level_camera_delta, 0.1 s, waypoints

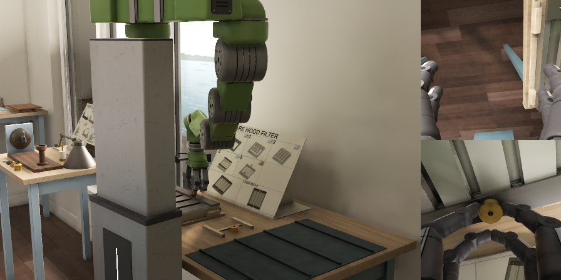R -50 569 1878, 0 100 0, -37 0 93, 21, tips 19 -18 146, 18 18 146, -18 5 141, -18 -5 141. L -278 478 2027, 0 100 0, 47 0 -88, 126, tips 18 74 147, 18 -74 147, -18 -74 147, -18 74 147. Base. Camera 626, 0 20 98, 100 0 0

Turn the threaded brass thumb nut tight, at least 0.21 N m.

R504499493500556500486t500524489i500466482m500482490r500518490 L500500500500499500500 B501499499
